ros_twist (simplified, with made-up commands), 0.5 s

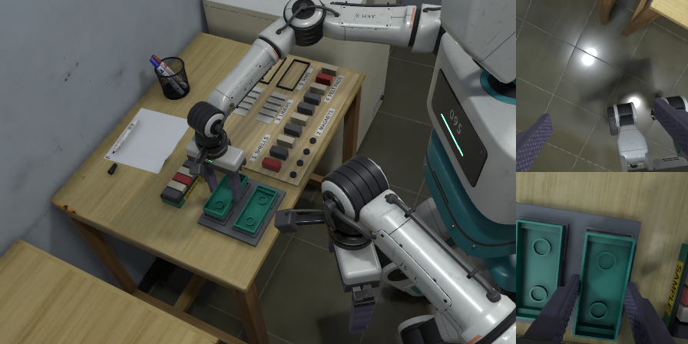R 580 -190 50, 0 -1 -100, 82 -57 0, 55. L 385 214 300, 0 0 -100, 0 -100 0, 128. Base. Camera 493 542 1036, 0 -62 -79, -99 13 -10

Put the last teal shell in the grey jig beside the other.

right_twist: {linear: {x: 0.001, y: 0.004, z: -0.012}, angular: {x: 0.00, y: 0.00, z: 0.00}}
right_gripper: {position: 0.052}
left_twist: {linear: {x: 0.000, y: 0.000, z: 0.000}, angular: {x: 0.00, y: 0.00, z: 0.00}}
left_gripper: {position: 0.128}
cmd_vel: {linear: {x: 0.000, y: 0.000}, angular: {z: 0.000}}
